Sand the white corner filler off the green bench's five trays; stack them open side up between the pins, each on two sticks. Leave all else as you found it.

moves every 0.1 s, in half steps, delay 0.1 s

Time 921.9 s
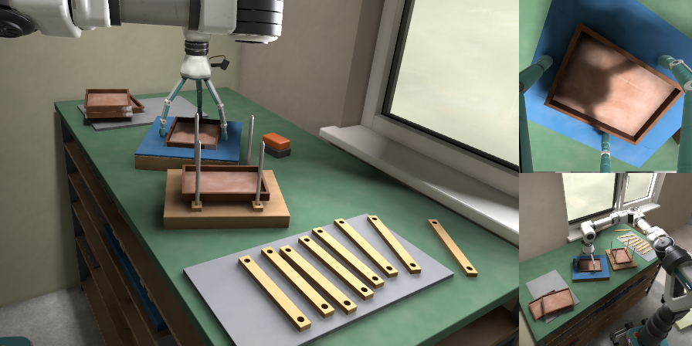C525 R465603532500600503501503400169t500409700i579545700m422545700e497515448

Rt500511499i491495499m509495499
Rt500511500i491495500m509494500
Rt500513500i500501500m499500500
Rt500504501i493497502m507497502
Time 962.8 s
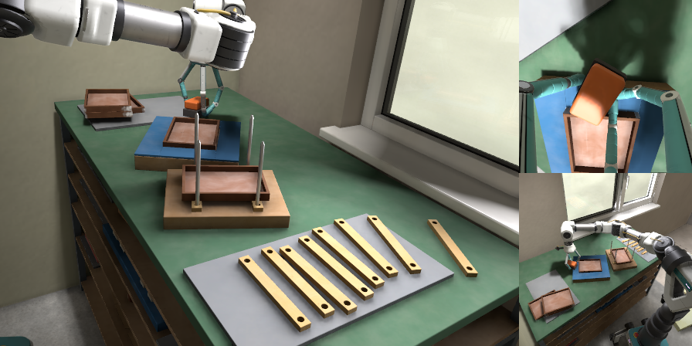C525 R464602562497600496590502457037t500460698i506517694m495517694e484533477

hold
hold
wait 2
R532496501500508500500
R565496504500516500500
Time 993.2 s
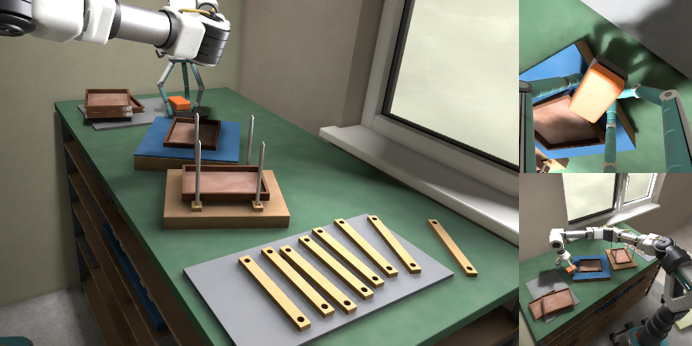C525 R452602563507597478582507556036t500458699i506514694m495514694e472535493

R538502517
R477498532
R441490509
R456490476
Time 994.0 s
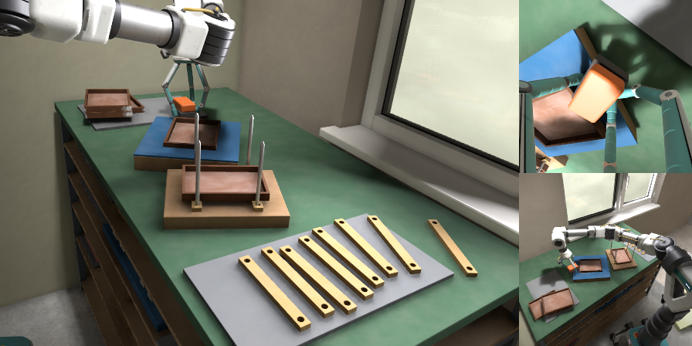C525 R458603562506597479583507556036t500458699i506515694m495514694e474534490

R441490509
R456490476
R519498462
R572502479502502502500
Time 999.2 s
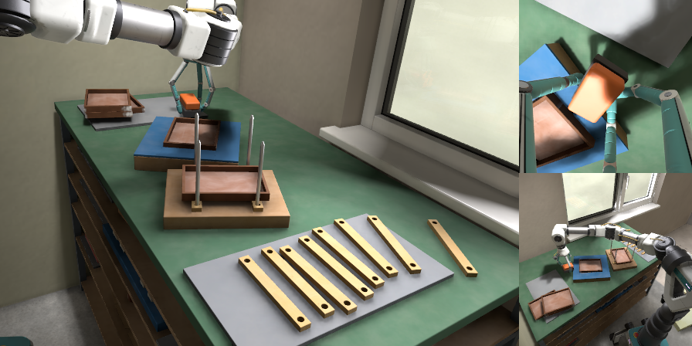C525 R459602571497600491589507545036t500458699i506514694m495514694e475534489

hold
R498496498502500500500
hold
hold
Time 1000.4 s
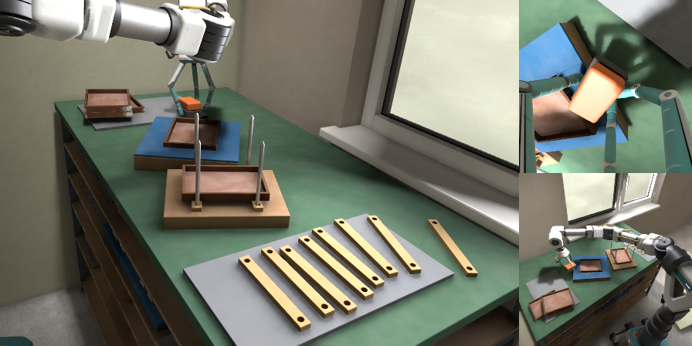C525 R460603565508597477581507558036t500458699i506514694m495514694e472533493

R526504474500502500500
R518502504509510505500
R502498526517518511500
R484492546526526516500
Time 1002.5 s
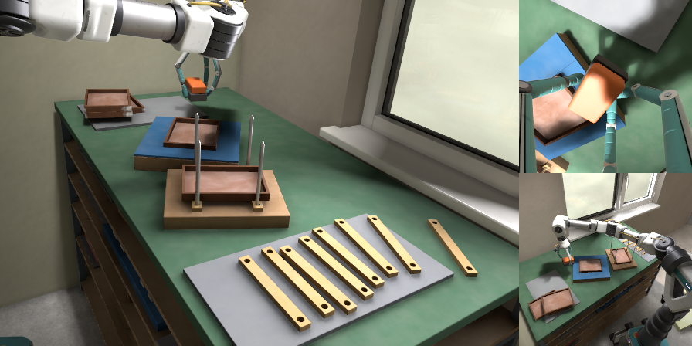C525 R466589568498600491589506545036t500458699i506514694m495514694e479529486

R620496433493500495500
R618498433493500495500
R618500433493500495500
R618502433493498495500
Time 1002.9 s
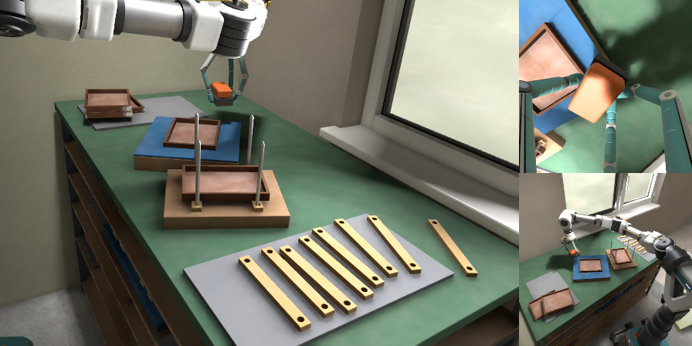C525 R486588557500599488589506545036t500458699i506514694m495514694e485526477

R618508433493498495500
R618516433493500495500
R616528433493500495500
R609542438493500495500
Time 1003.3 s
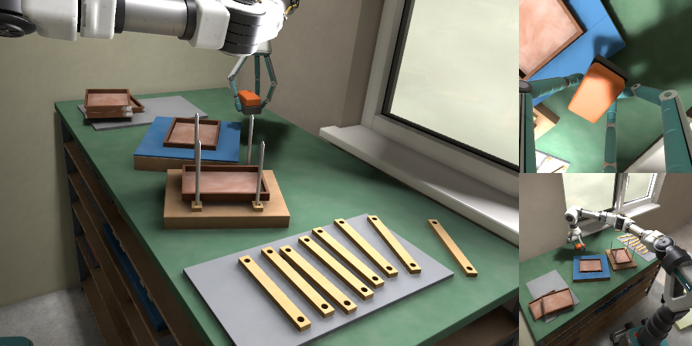C525 R506590547502599484589505545036t500458699i506514694m495514694e490523469

R592566448
R569588460498500496500
R540596474
R519590484
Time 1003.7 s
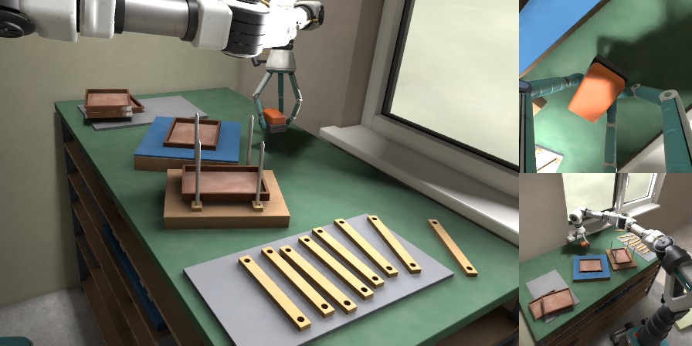C525 R522600538504598481589505545036t500458699i506514694m495514694e491524465

R503570494500500498500
R500550496
R496528496
hold
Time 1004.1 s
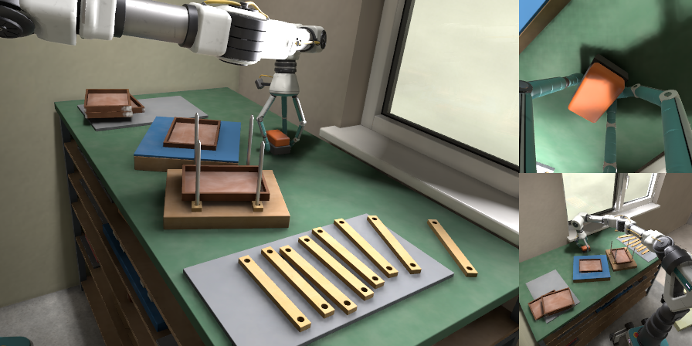C525 R525614536505598480589504545036t500458699i506514694m495514694e490528466

hold
Ri497479496m502476495
hold
hold
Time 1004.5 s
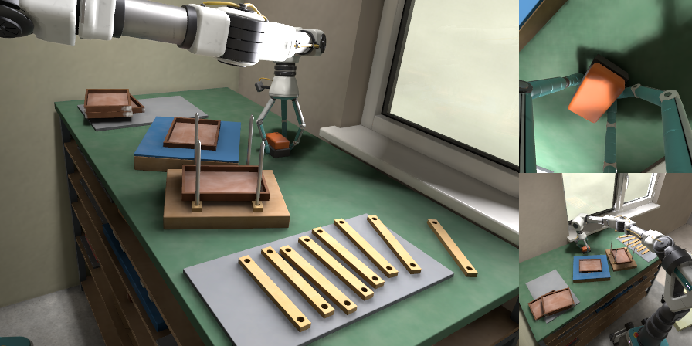C525 R525615536504598481589505544036t500458699i506515694m495514694e490528466

R496502496t500519497i497492498m504492498
Rt500499500i500500499m501500500
R494502497i501500500m499500500
R496500496t500497500i502499500m498499500
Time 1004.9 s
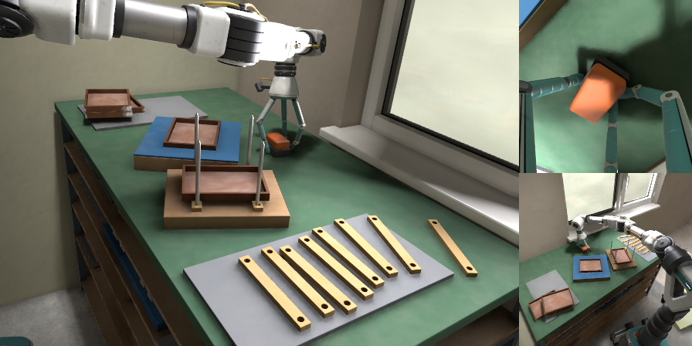C525 R525615536504598480589505544039t500458698i506517694m496517694e490529467

R496498496t500497500i503499500m497499500
R496496496t500497500i504500500m497500500
R496490496t500490501i519504504m482504503
R496480496t500483501i535513505m466510504
R496468498t500483501i544517505m468510504
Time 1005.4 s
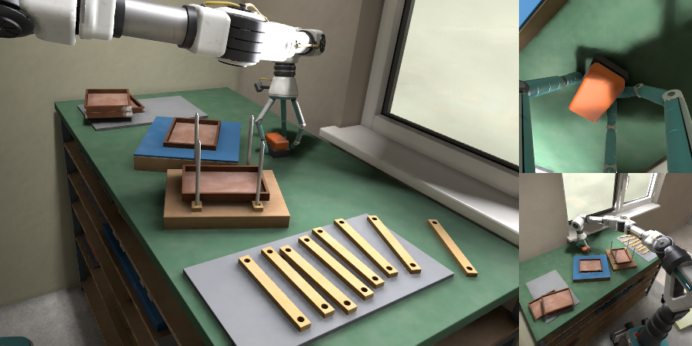C525 R525615536505598480589504545046t500452698i510517694m488517695e490528466

R496462498t500493500i543515502m480506502
R498470500t500502500i533508499
Rt500505500i508499500
R498488496t500505500i488494501m499500500
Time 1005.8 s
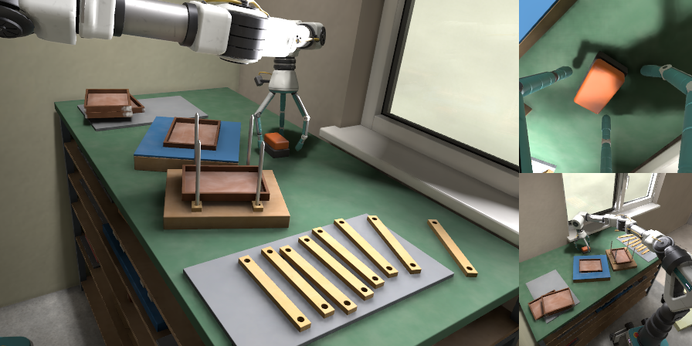C525 R525610536505598481589504545108t500439699i561533698m456527699e491526465

Rt500505500i483494502
Rt500505500i487496501m499500500
Rt500504500
Ri498499500
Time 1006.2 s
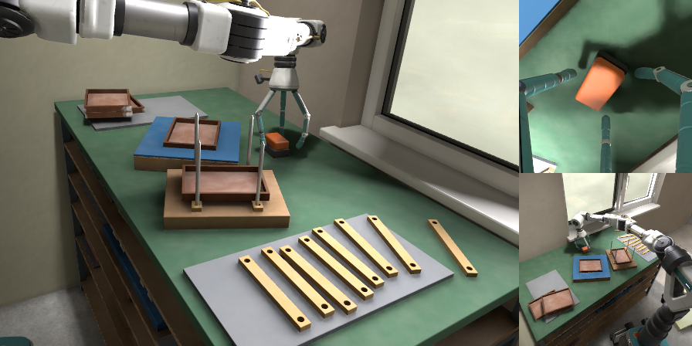C525 R525609536505598481589504545095t500445699i548527700m455526699e491526465

R498494496
R498480496
R498462496
R496438496506500501500
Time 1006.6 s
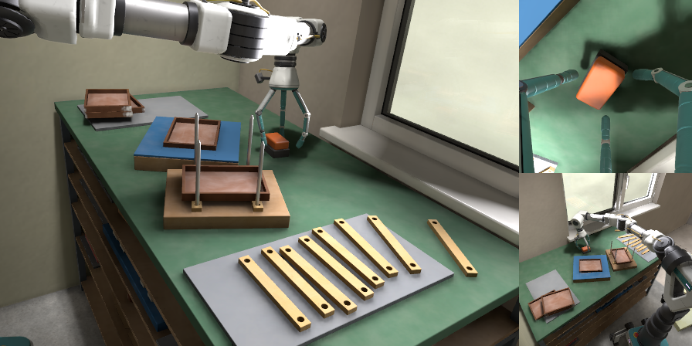C525 R525608536505598481589504545092t500447699i546526700m455526699e491526465

R496426496514502503500
R496438496523504506500
R497460494529506507500
R495480494527506508500
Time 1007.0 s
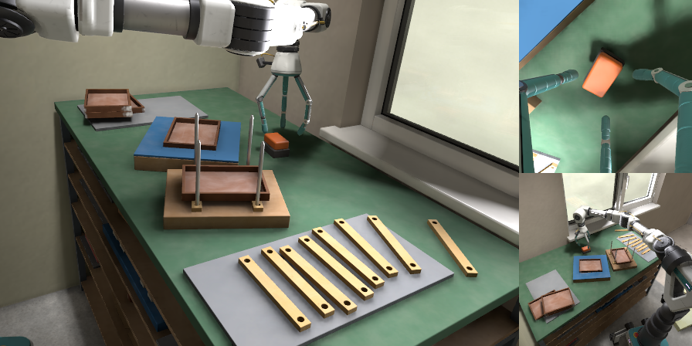C525 R524598536503599489590502544092t500447699i546526700m455526699e494521460

R496490496521504506500
hold
R496496498506502501500
hold
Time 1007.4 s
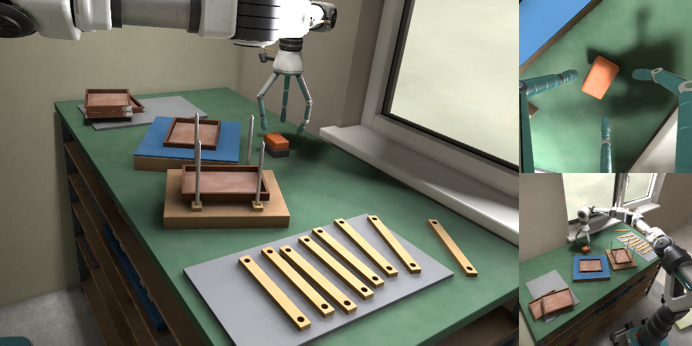C525 R524597537500600499591500542092t500447699i546526700m455526699e496516451

hold
hold
hold
R498510498500498500500
R498526498500496500500
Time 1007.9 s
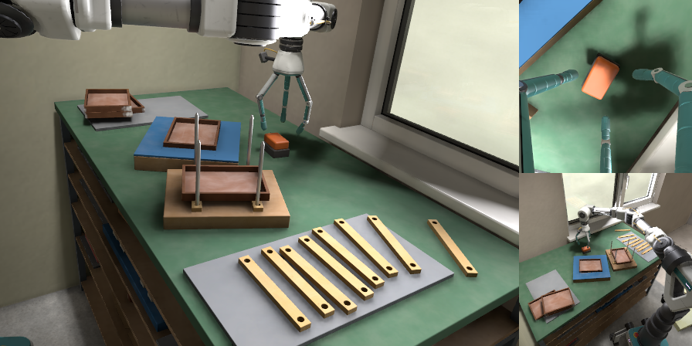C525 R524597537500600500591500541092t500447699i546526700m455526699e496516451

R498548500
R498562498
R500566498
R498560498
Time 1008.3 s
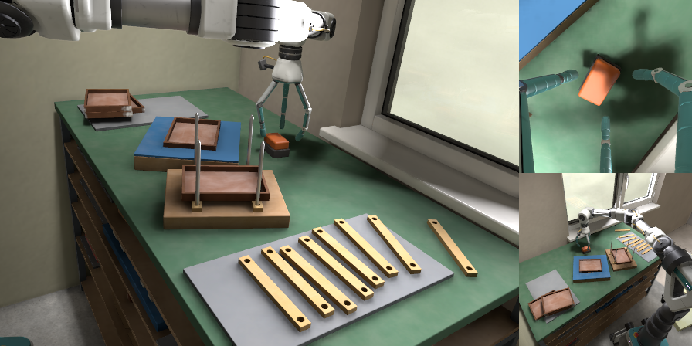C525 R524603537500600500590500543092t500447699i546526700m455526699e496518452

R498546498
R498534498
R500520496
R498508496
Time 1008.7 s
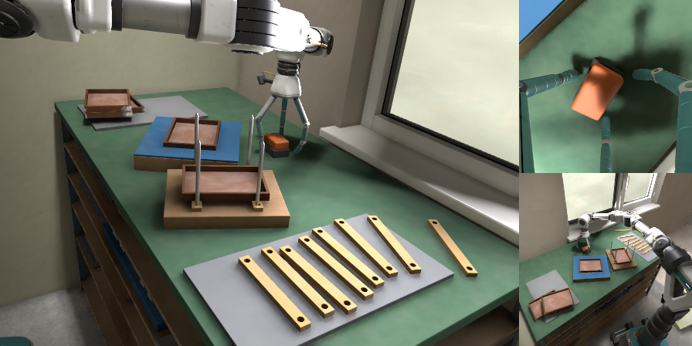C525 R524613537500600500590500543092t500447699i546526700m455526699e496520453

hold
hold
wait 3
Rt500506500i495497500m505497500
Rt500511500i490494500m510494500
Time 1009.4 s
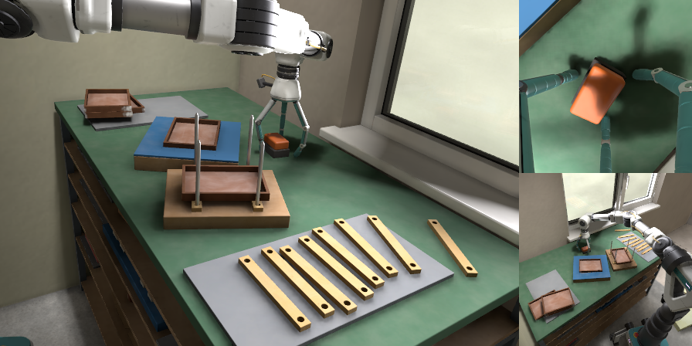C525 R524614537500600500590500543092t500447699i546526700m455526699e496521453

Rt500512500i490494500m510494500
Rt500512500i490494500m510494500
Rt500498500i489494500m510494500
Rt500496500i501500500m510494500
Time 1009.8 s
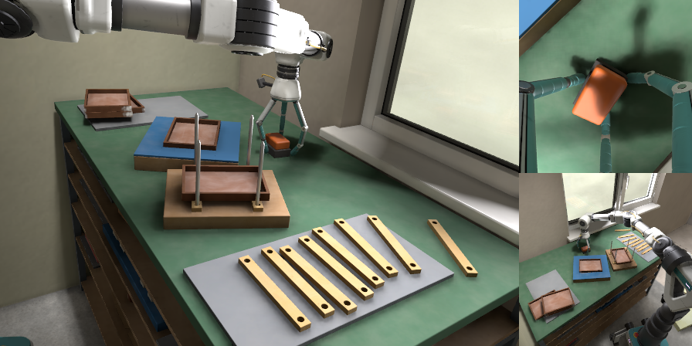C525 R524614537500600500590500543067t500460699i535520700m466520699e496521453

Ri503501500m510493500
Rt500502500i498498500m500499500
Rt500516498i480489496m510493497
Rt500528494i466480490m523485491
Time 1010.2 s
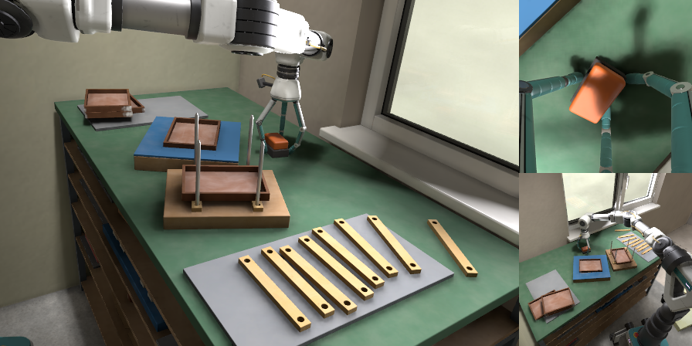C525 R524614537500600500590500543062t500456699i533519700m475516700e496521453

Rt500535491i465477486m534478485
Rt500535490i480478490m525476487
Rt500533491i494477494m512475492
Rt500532492i498476496m503473495
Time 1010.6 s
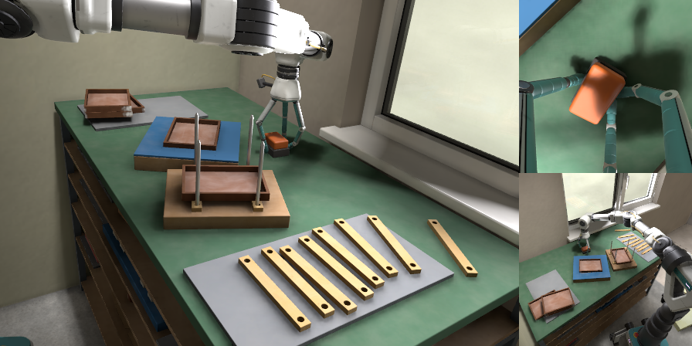C525 R524614537500600500590500543037t500459699i507516695m494515694e496521453

Ri484480490m515480491
hold
hold
Ri486481492m513481491
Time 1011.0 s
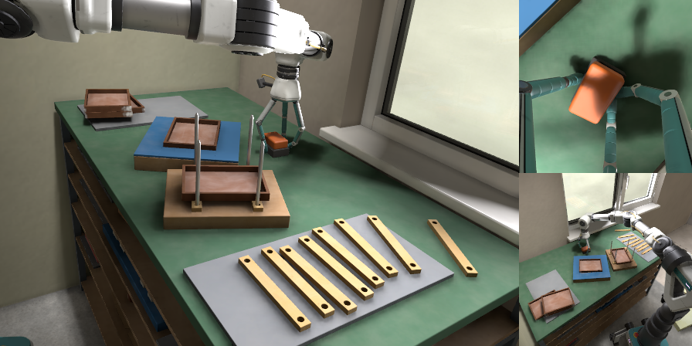C525 R524614537500600500590500543036t500458698i506514694m495515694e496521453

hold
R498494498
Ri487481492m512480492
hold
hold
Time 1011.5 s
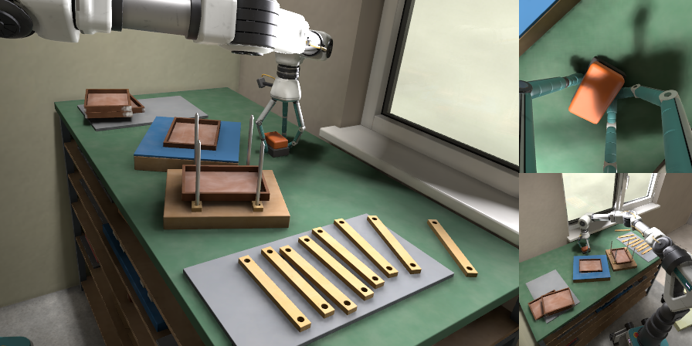C525 R524614537500600500590500543036t500458698i506514694m495515694e496520453

R498478498
R496456496i488480493
R494424497500498500500
R486402495500496500500
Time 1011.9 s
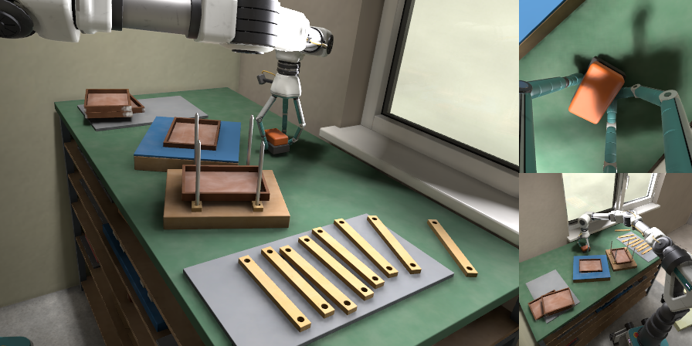C525 R524610537500600500590500543036t500458698i506514694m495515694e496520453

R459394496500488500500
R427400494498482500500m512479492
R399420493498476498500
R379442493496472498500
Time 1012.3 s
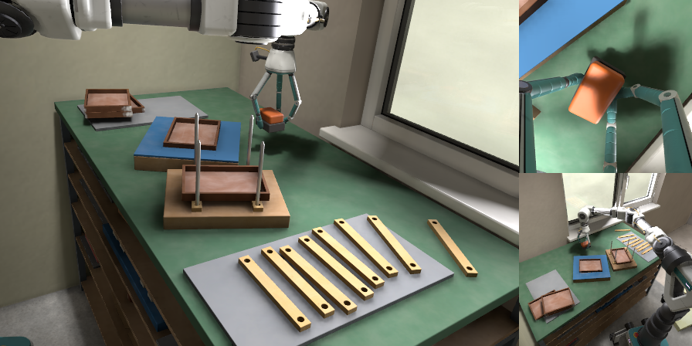C525 R517594537500600500587500549036t500458698i506514694m495514694e497515449

R369462492496470498500
R363476492496470498500
R361486492498470498500i489479492m511478492
R359490493498470498500
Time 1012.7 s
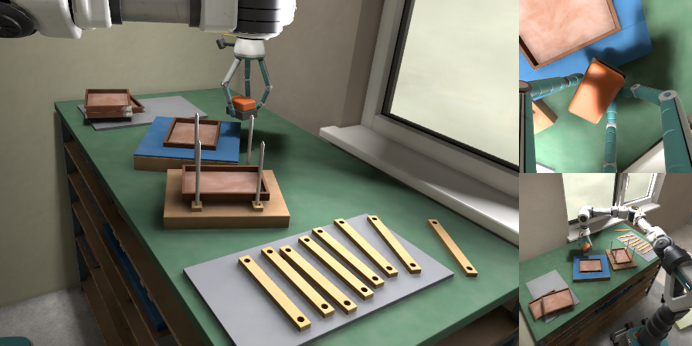C525 R496589536502600498578499563036t500458698i506514694m495514694e497512447

R359492493498470498500
R361494492498470500500
R361494492496470500500
R361496490496470498500
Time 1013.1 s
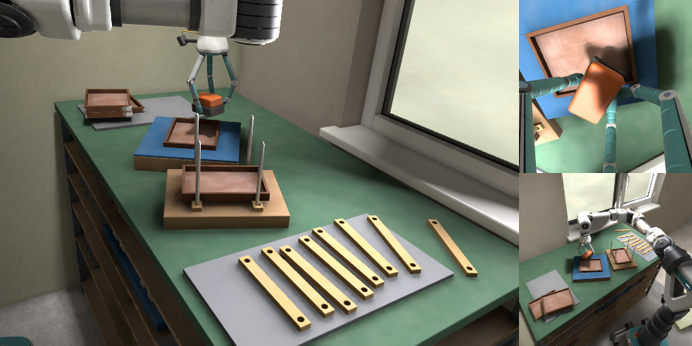C525 R473588535504600498566499575036t500458698i506514694m495514694e497515451

R361498490496470498500e481538558
R361500492498472498500
R367510492498472498500i490478493m511477492
R379526493498474498500
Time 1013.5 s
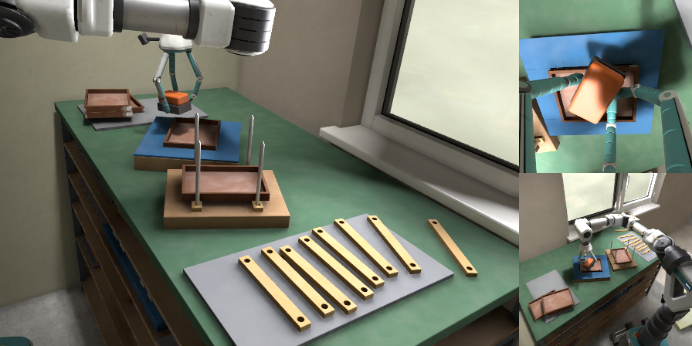C525 R451588534506600497552500585036t500458698i506514694m495514694e494521460

R413550494498482500500
R451566494
R482566496
R494550497
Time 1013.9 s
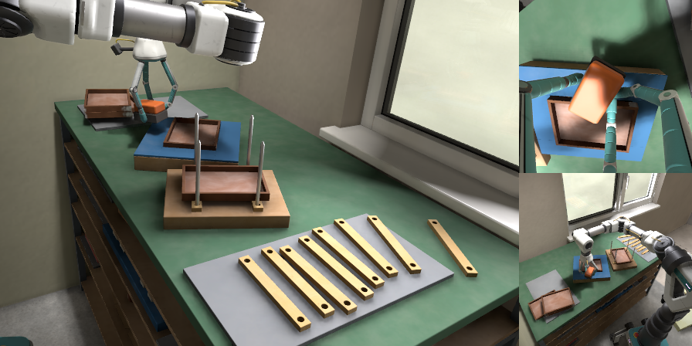C525 R437597533507600496544501590035t500457698i506514694m496514694e489528468

R498530498i490478493m510476492
hold
hold
hold
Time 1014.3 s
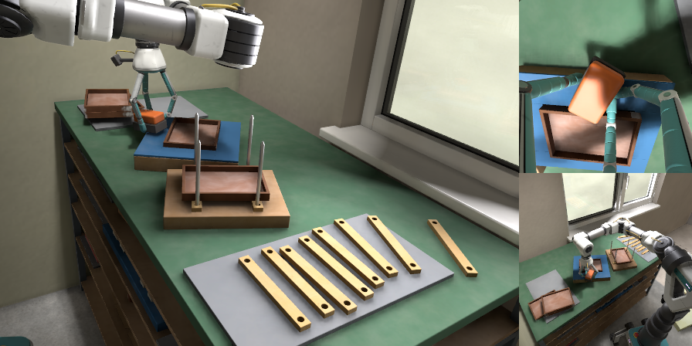C525 R437602534506600496543501590035t500457698i506514694m495514694e489530468

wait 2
R497496532502506500500
R494496567502512500500
R490496595502518500500i491477493m509476492
R493496599502520502500
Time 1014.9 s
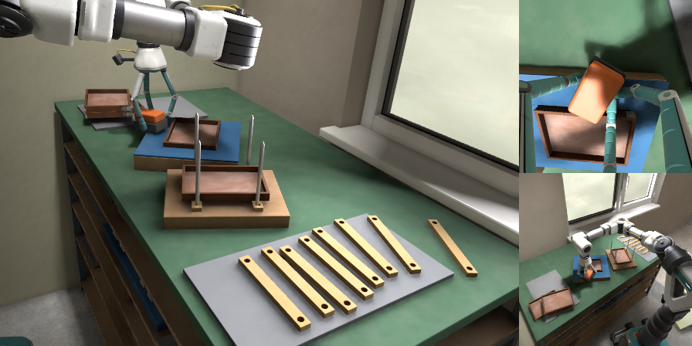C525 R437602538506600497546500589035t500457698i506514694m495514694e488532471

R511496575
R530496541504508500500
R531498485
R515498448
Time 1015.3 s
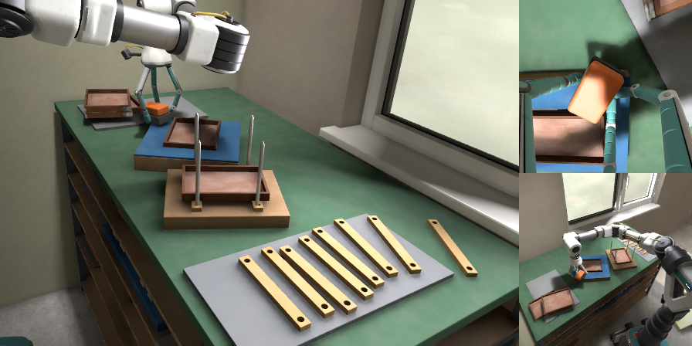C525 R438602551505600496553500585035t500457698i506514694m495514694e482535479

R491498469
R475496510m504478493
R487496537
R509496531
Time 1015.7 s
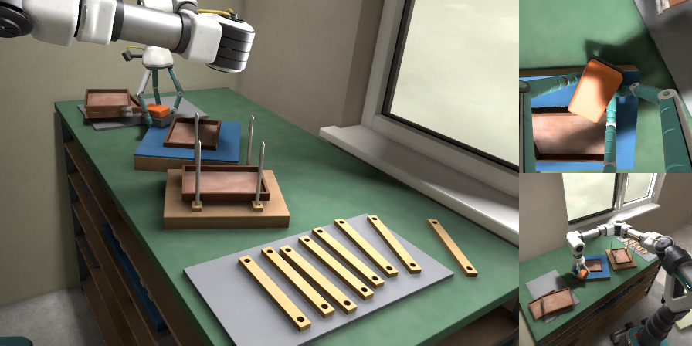C525 R439602548505600498554499584035t500456698i507512695m497513694e484534476

R523496484
R515496446i492479493m506477493
R491498467
R475496510i490480493m503477494
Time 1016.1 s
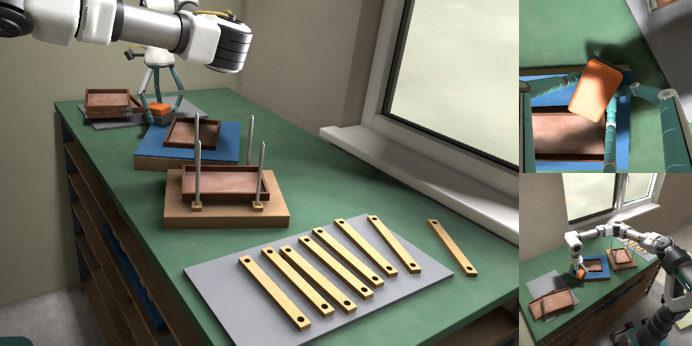C525 R440602549505600498554499584035t500456698i508512695m498512693e484534476

R487496537
R509496531
R523496484
R515498446
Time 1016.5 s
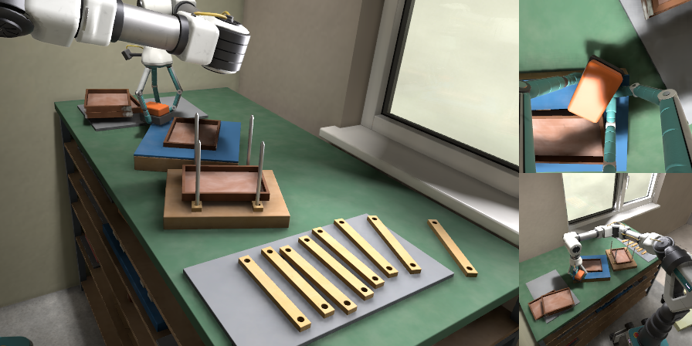C525 R438602552505600497554499584035t500456698i506512694m497513693e483535478

R491498467
R475496510m501476495
R487496537
R509496531m504476494
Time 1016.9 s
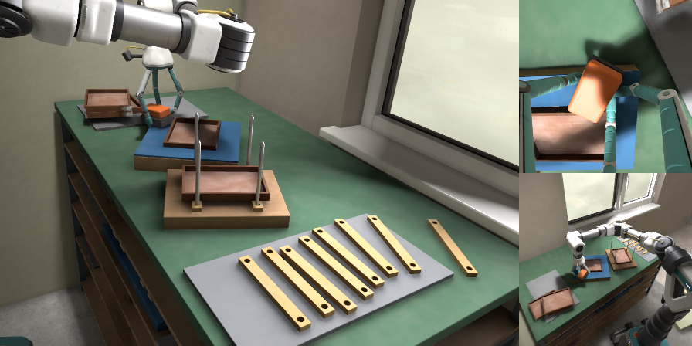C525 R439602548505600498554499584034t500456698i506512694m496512694e484534476

R521496484
R515498446
R491498467
R475496510i491480493m502476494
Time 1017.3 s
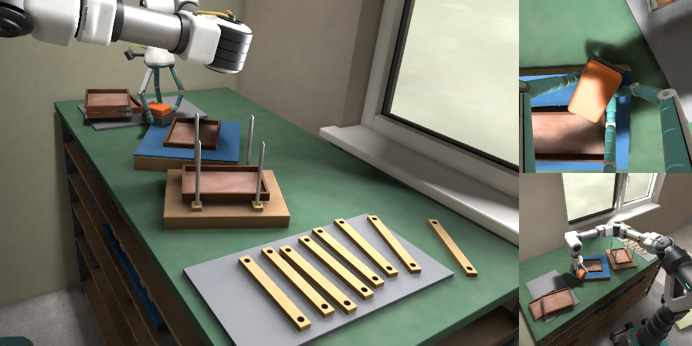C525 R440602549505600498554499584034t500455698i507512695m497512694e484534476

R487496537
R509496531
R523496484
R515498446
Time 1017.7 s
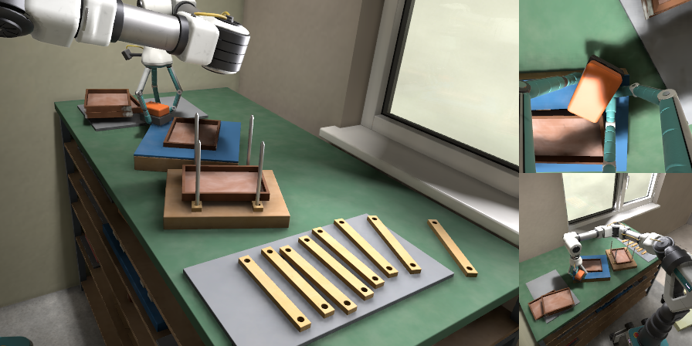C525 R438602552505600497554499584034t500455698i506512694m496512694e482535478

R491498467m502475494
R477496512
R487496537
R505496532
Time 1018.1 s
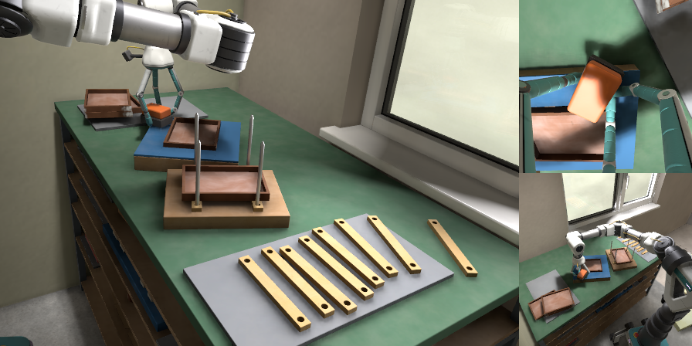C525 R439602548505600498554499584034t500455698i506512694m496512694e484534476

R519496490
R514498459i493480494
R492498475
R479496508m500475494
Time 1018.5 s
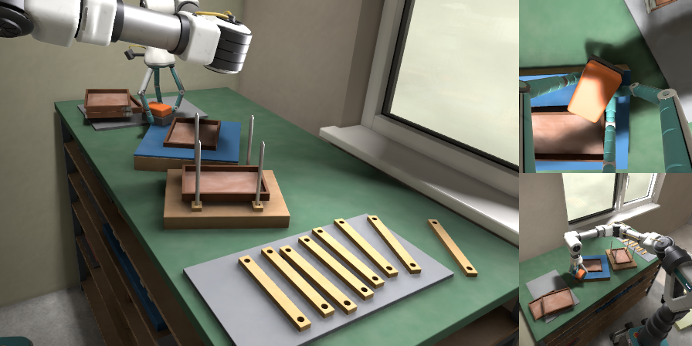C525 R440602550505600498554499584034t500455698i507511694m497512694e484535476

R486496527
R506496524
R519496488
R514498459
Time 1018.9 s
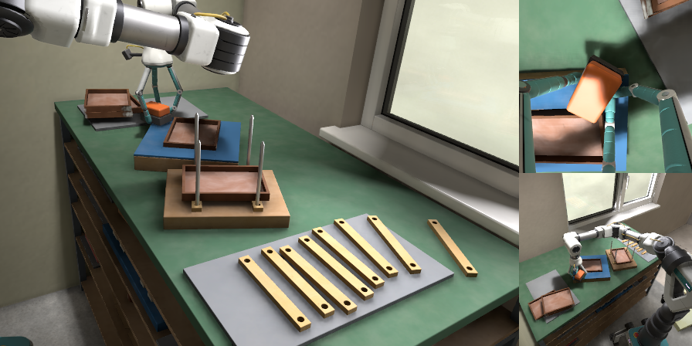C525 R438602552505600497554499584034t500455698i505512694m495512694e482536478

R492498473
R478496506
R488496527i495481495m502474494
R506496526
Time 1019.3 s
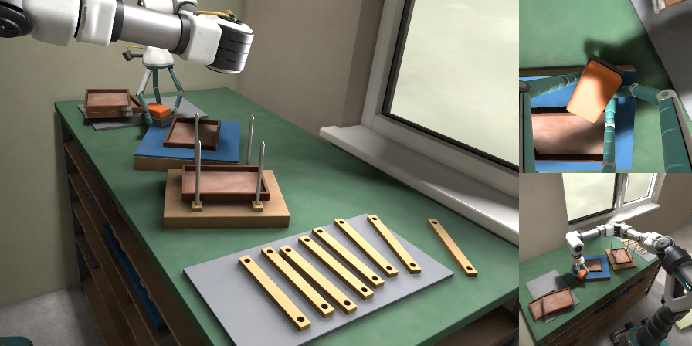C525 R439602549505600498554499584034t500455698i505511694m495512694e484535476

R519496488
R514498459
R492498473
R478496506
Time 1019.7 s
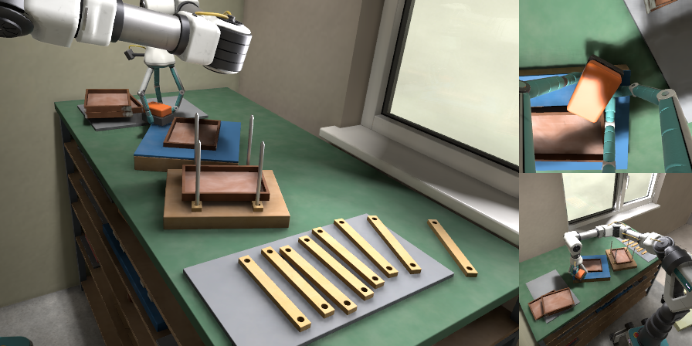C525 R440602550505600498554499584034t500455699i507511695m496511694e484535476

R486496527
R506496526
R519496488
R514498459
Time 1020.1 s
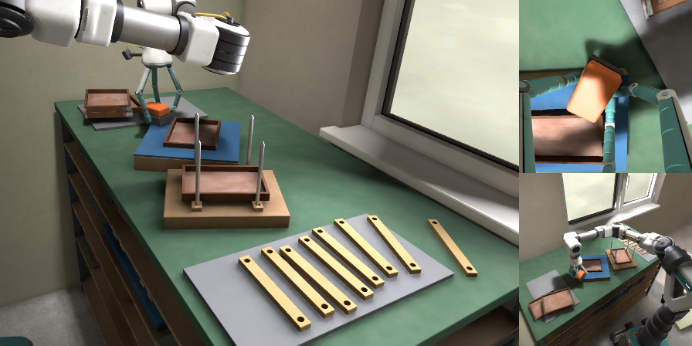C525 R438602552505600498554499584034t500455699i506511695m495511694e482536478

R492498473
R479496508i494481494m499474494
R487496529
R506496526
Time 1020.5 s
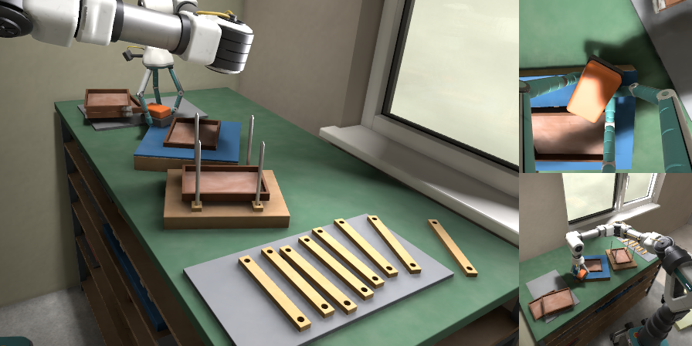C525 R439602549505600498554499584034t500455699i506511695m495511694e484535476

R519496488t500537492i497481495m501474494
R514498455
R490498453
R471496466
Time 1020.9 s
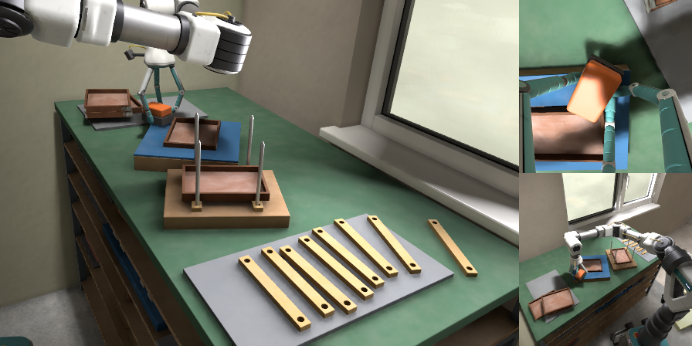C525 R440602550505600498554499584034t500454699i507511695m496511694e484535476

R471496462498494500500
R481496447496486498500
R498496428496480498500
R503496423496478498500
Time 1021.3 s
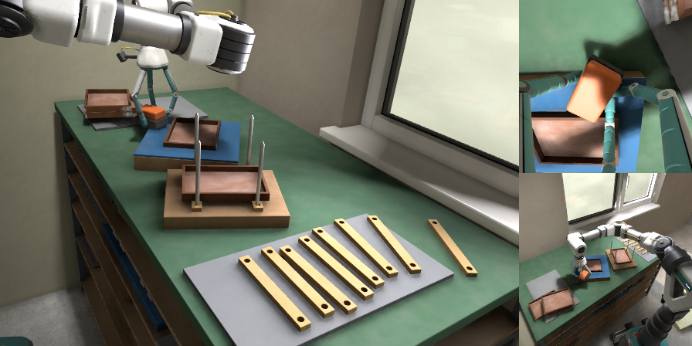C525 R436602543506600497551499586034t500455699i506511694m495511694e486534474

R503496444
hold
hold
hold
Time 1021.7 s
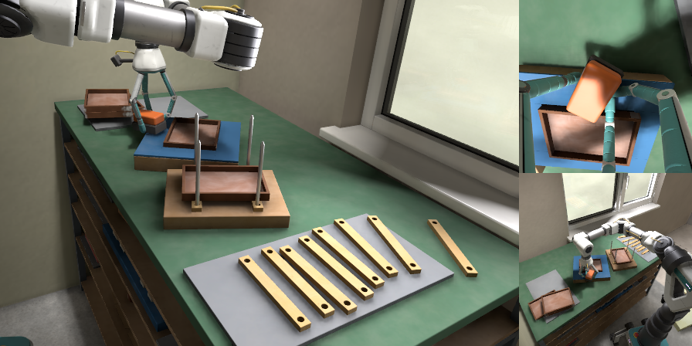C525 R437602533507600496543500590034t500455699i506511694m495511694e489531468

hold
hold
Ri497480495
R500498498
hold
R500498498
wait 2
R497496534502506498500
